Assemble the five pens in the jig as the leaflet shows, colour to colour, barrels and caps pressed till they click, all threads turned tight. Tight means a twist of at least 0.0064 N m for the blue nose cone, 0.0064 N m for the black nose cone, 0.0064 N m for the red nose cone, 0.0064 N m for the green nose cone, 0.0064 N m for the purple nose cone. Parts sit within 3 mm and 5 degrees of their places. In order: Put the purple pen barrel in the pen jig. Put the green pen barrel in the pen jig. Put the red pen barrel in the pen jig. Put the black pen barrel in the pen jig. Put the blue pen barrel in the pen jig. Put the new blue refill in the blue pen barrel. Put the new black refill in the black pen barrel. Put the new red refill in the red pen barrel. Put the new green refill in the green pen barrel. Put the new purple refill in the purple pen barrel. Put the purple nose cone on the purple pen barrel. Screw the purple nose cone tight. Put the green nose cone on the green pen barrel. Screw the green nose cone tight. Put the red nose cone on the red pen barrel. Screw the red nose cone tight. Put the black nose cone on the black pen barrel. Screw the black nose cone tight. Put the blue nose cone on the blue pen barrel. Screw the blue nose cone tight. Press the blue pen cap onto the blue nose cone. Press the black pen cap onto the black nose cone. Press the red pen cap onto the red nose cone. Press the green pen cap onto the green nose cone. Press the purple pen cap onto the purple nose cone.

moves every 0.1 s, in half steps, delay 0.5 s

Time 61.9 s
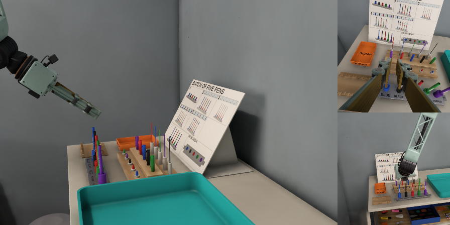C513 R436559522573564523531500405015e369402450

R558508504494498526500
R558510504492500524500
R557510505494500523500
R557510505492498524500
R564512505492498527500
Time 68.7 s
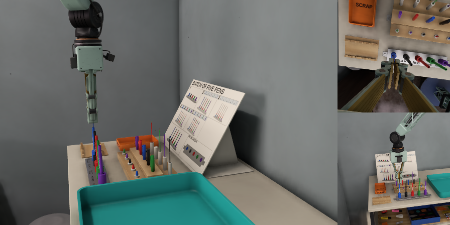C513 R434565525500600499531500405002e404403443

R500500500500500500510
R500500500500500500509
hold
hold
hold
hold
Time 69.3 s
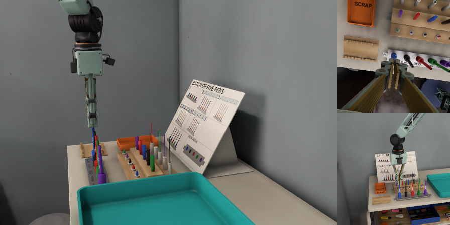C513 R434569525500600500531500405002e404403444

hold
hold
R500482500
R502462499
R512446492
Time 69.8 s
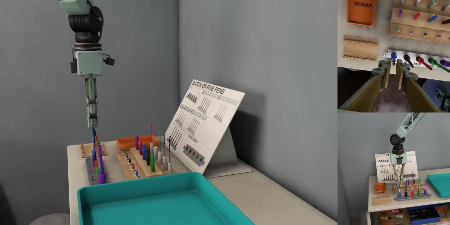C513 R434569525500600500531500405015e404404444

R529448485
R557466471
R582484457
R594498450
R594500450
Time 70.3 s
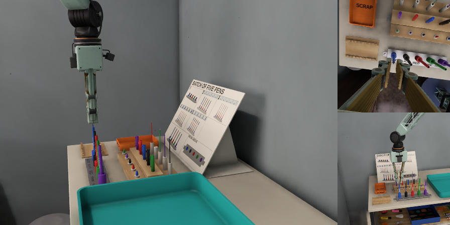C513 R434563524500600500531500405015e404401442

R592502450
R593506449
R593508449
R593512452
R592516450
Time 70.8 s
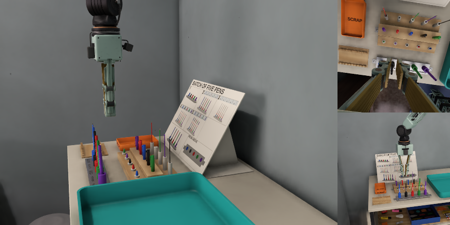C513 R451557515500600501531501405015e412397433

R590520451
R587520453
R578518459
R561514468
R540510480
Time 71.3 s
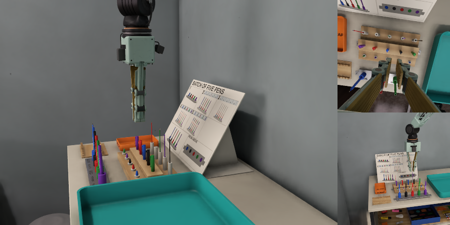C513 R479559500499600501531501405015e427398426

R518504490
hold
hold
hold
R501518502
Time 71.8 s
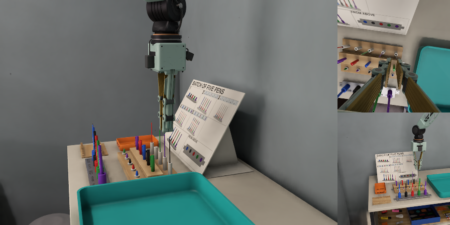C513 R499564489499600500531501405015e441402421

R500536500
R500540500
R497526499
R498512501
R500504500
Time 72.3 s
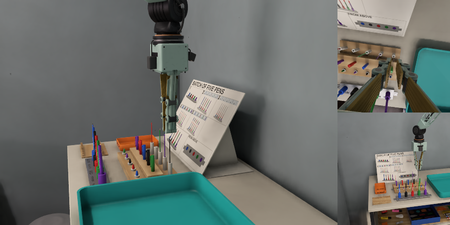C513 R500564488500600500531500405015e442402421

hold
R500500500500500500485
hold
hold
hold
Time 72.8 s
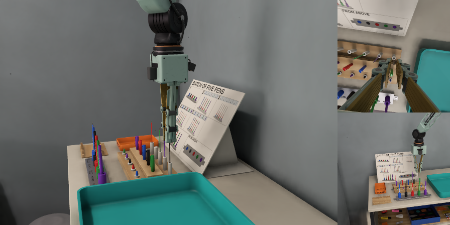C513 R500571488500600500531500405015e444406423

hold
hold
hold
hold
R500480500
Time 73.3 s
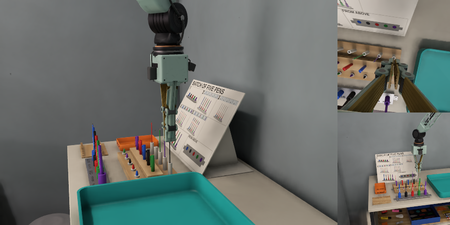C513 R500572488500600500531500405002e444406423

R500458500
R500444500
R500442500
R496428501
R489416505
R469418514
R444430521
R420448528
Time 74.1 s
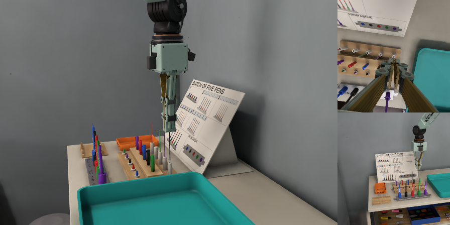C513 R500562488500600500531500405002e441402420

R409466533
R404478536
R404480536
R401482536
R401486536
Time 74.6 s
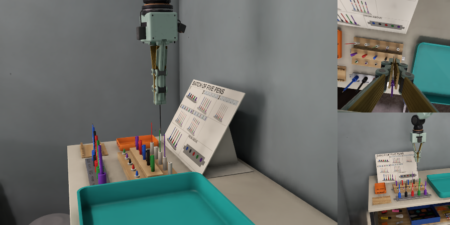C513 R491542492501600500531500405002e432392415

R401492536
R404498536
R408506536
R416510530
R444520521
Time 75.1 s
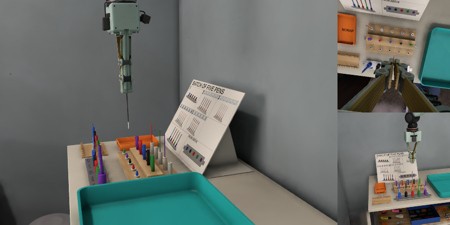C513 R467536501501600500531499405002e415386417

R472526509
R492520503
R498506501
hold
hold
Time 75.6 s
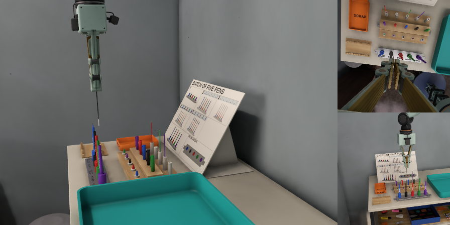C513 R440536511502600499531499405002e402384421

R500506500
R497514499
R497522499
R500526500
R503542501
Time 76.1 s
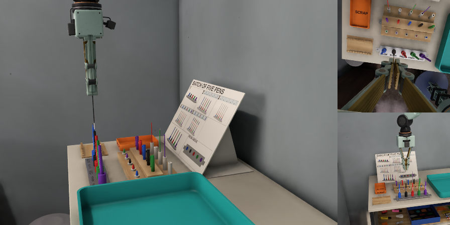C513 R438539512500600500531500405002e402385423

R501562502
R500574500
R500574500
R502570499
R501564502
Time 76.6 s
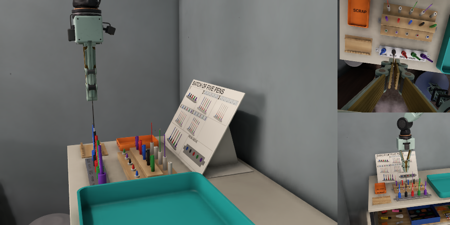C513 R438543511500600500531500405002e402387425

R500544500
R499524498
R499510498
hold
hold
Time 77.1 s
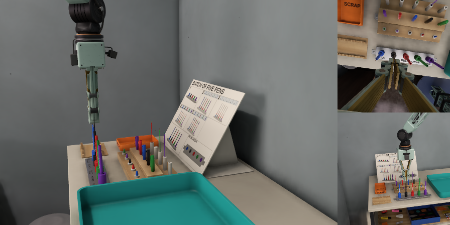C513 R438564511500600499531499405002e406395434

R500502500500500500510
R500502500500500500509
hold
hold
hold
hold
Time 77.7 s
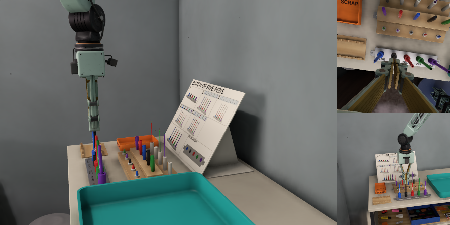C513 R438569512500600500531500405002e407398437

hold
hold
R500480500
R503460501
R513446508
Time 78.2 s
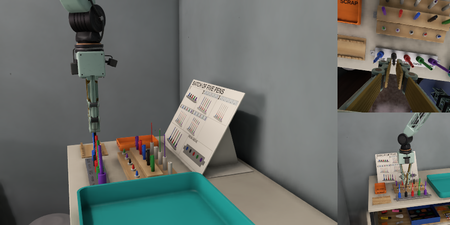C513 R438569512500600500531500405015e407398437

R530448519
R556466537
R581488551
R592508561
R593510558
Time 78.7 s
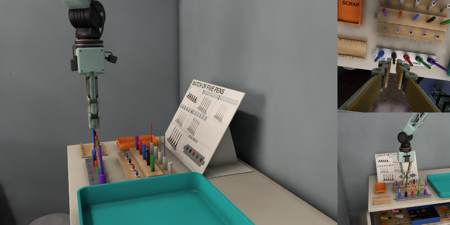C513 R438565511500600500531500405015e406396435

R594514560
R591520559
R587526557
R578526551
R560522539
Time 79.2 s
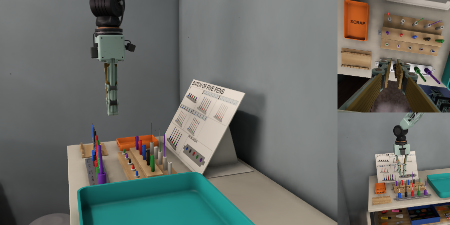C513 R454557522499600499531499405015e414402438

R541516525
R521508513
hold
hold
hold
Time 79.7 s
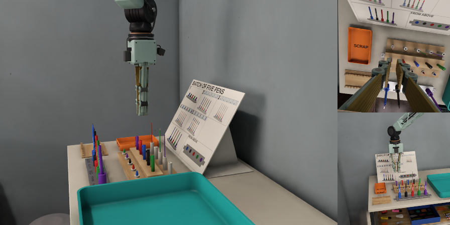C513 R478562537498600498531499405015e429421448

R501520502
R503536501
R501540502
R500526500
R499512498
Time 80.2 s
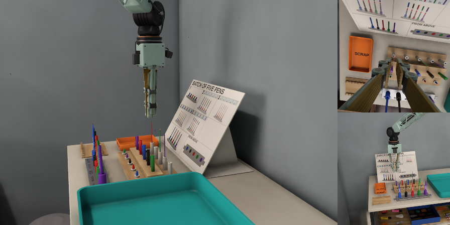C513 R483564540500600500531500405015e432425450

hold
R500500500
R500500500500500500485
hold
R500500500
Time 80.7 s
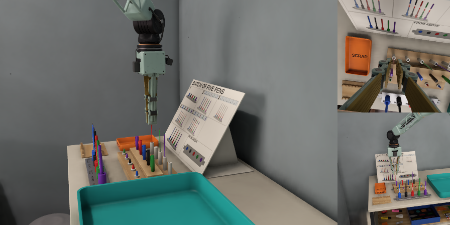C513 R484571541500600500531500405015e433429451

hold
hold
hold
R500478500
R500456500
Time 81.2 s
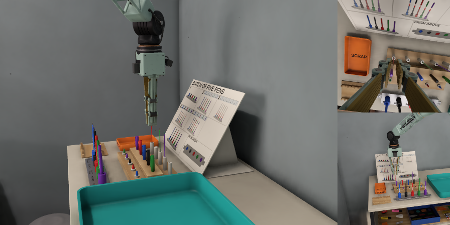C513 R484572540500600500531500405011e433429451

R500440500
R500438500
R495424496
R488412489
R470414470
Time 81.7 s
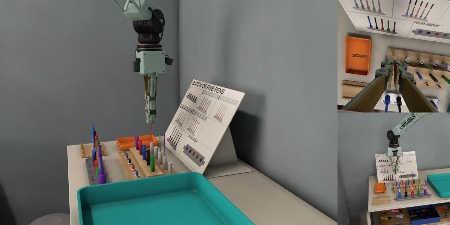C513 R484569541500600500531500405002e432428451

R453428452
R436448435
R429466425
R426476422
R426478422
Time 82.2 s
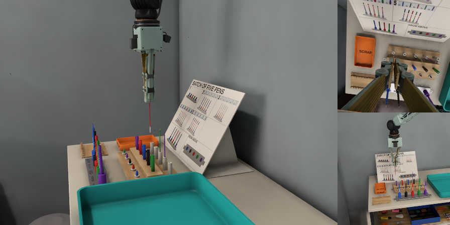C513 R482548539500600501531501405002e429418445

R423484422
R426492422
R428500426
R434508431
R453520452
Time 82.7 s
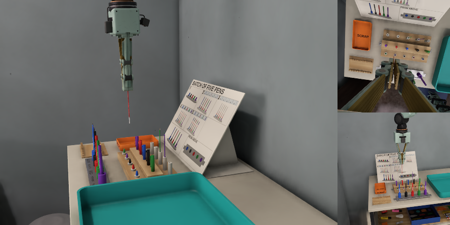C513 R465537522501600502531501405002e416395429

R478526474
R494520492
hold
R501500502
hold
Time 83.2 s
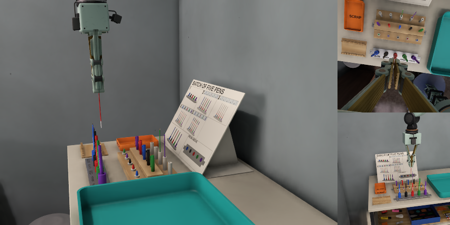C513 R444536500501600502531501405002e404380415

hold
hold
R500508500
R499514498
R500522500
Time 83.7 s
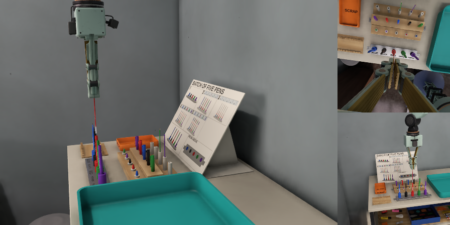C513 R442539498500600500531500405002e403380415

R500526500
R500546500
R500562500
R500572500
R500574500
R500570500
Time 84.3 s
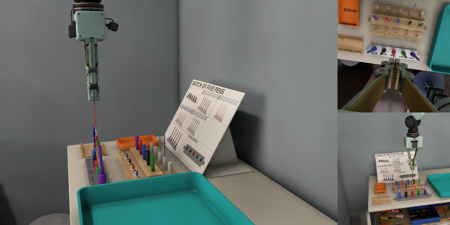C513 R442542498500600500531500405002e404381417

R500562500
R499544498
R500526500
hold
R500502500
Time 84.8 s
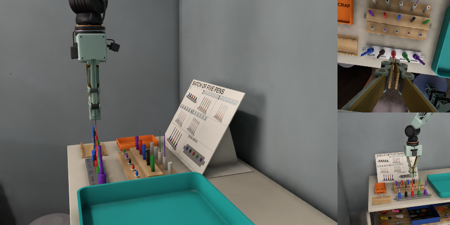C513 R442558498500600499531499405002e408389425

hold
hold
R500502500500500500510
R500502500500500500509
hold
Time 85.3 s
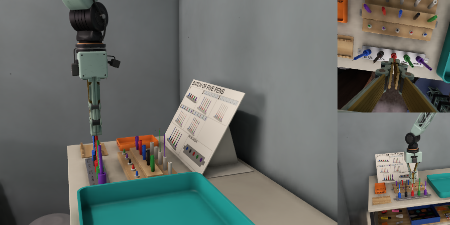C513 R442569498500600500531500405002e410393430

hold
hold
hold
hold
hold
hold
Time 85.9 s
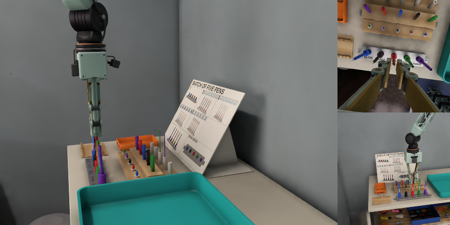C513 R442569498500600500531500405015e410394430

R500480500
R503460501
R512446504
R529448511
R560466520
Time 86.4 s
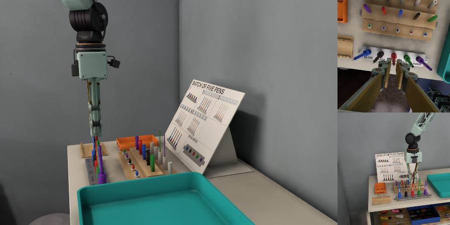C513 R442569498500600500531500405015e410394430

R587488528
R602506532
R603510534
R603514534
R600520534
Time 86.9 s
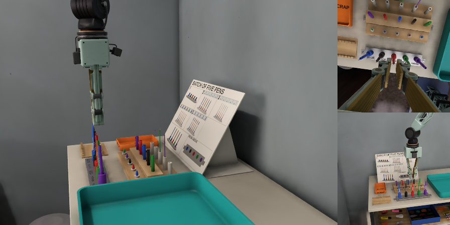C513 R444560499500600500531500405015e409389425

R595524530
R587524528
R565522521
R543516514
R522508507
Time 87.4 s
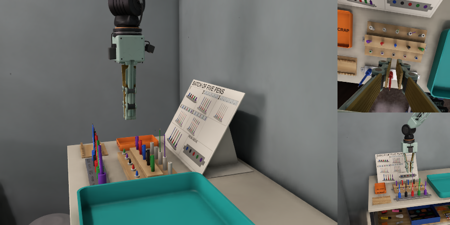C513 R468558507499600499531500405015e424400430

hold
hold
hold
R498520501
R500536500
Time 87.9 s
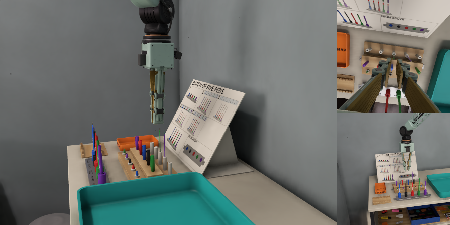C513 R491563514498600499531500405015e437412435

R500540500
R500526500
R500512500
hold
hold
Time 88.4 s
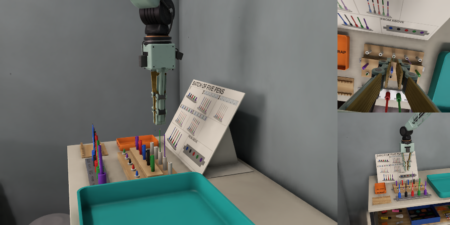C513 R492565514500600500531500405015e437413436

R501500502500500500485
hold
R500500500
hold
hold
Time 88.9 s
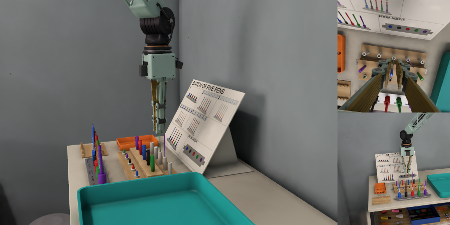C513 R492572514500600500531500405015e438416437

hold
hold
hold
R500480500
R500458500
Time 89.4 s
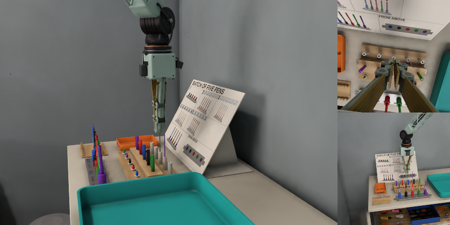C513 R492572514500600500531500405002e438416437

R500444500
R498442501
R496430498
R490416492
R473416482
R453426469
R432442457
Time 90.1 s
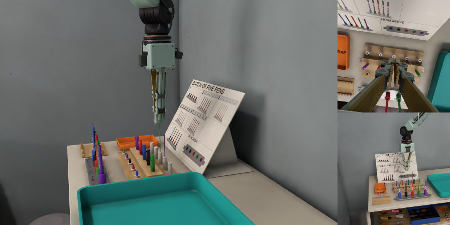C513 R492562515500600500531500405002e436412435

R421460447
R415474446
R414478445
R413482443
R413490443
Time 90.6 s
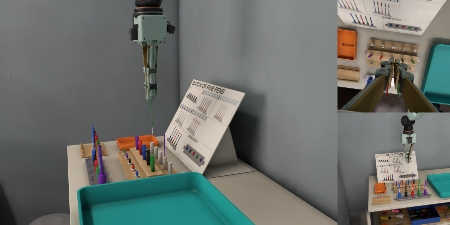C513 R484541509501600501531501405002e428398426

R418500447
R426510451
R449522467
R474526484
R492520496
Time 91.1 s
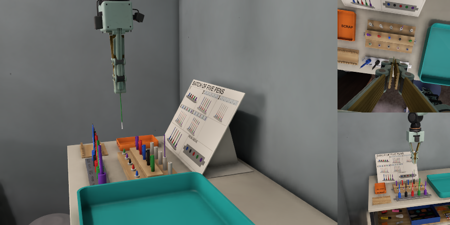C513 R461535494502600501531501405002e412382413

hold
hold
hold
R500508500
R500514500
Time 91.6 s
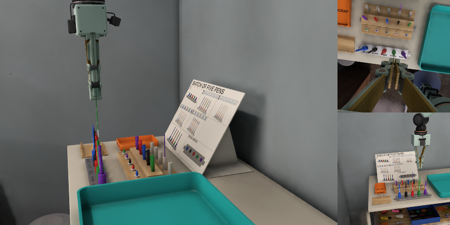C513 R446539485501600500531500405002e404376407

R500520500
R500526500
R500544500
R500562500
R500574500
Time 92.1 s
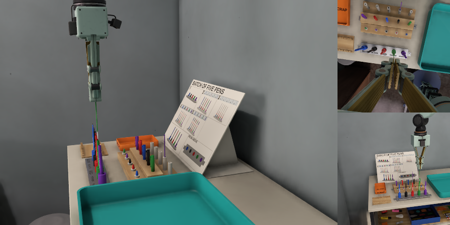C513 R446540485500600500531500405002e405376408

R500574500
R500570500
R500562500
R500542500
R499524498
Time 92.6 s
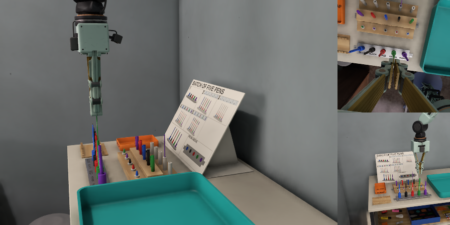C513 R446552485500600499531499405002e408381414

R499510498
hold
hold
R500500500500500500510
R500500500500500500509
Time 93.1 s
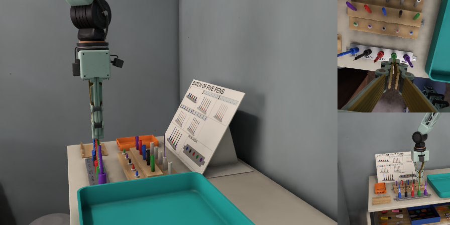C513 R446568485500600499531500405002e413389423

hold
hold
hold
hold
hold
hold
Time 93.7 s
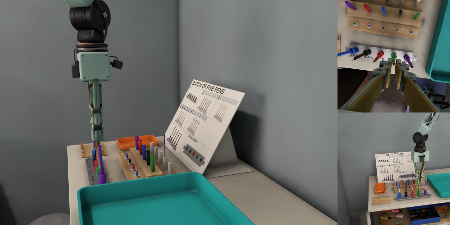C513 R446569485500600500531500405010e413389424

R500482500
R503462501
R512446504
R529448511
R561466519
R590488529
R603506534
R603510534
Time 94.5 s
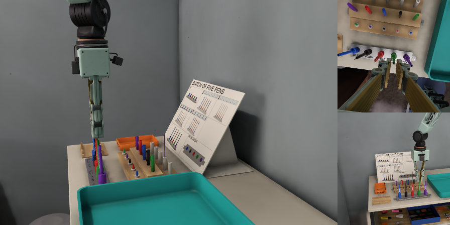C513 R447565485500600500531500405015e412387421

R602514532
R599520532
R595524530
R587524528
R565522521
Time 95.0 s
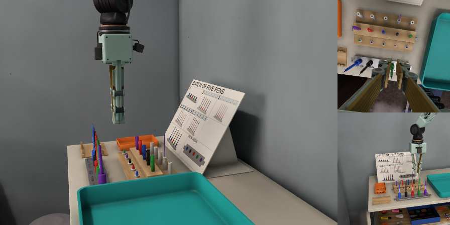C513 R462557490499600500531500405015e420390420

R543516514
R521508505
hold
R500500500
hold
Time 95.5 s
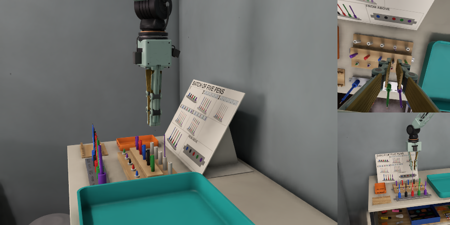C513 R490562500498600499531499405015e436404427

R500504500
R500520500
R502536499
R502538499
R500526500
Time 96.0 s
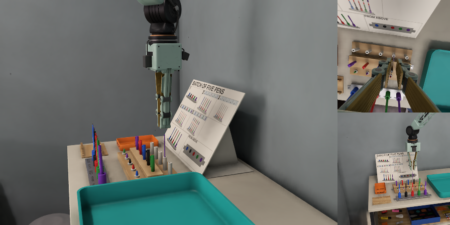C513 R496564501499600500531500405015e439407428

R500512500
R500504500
hold
R500500500500500500485
hold
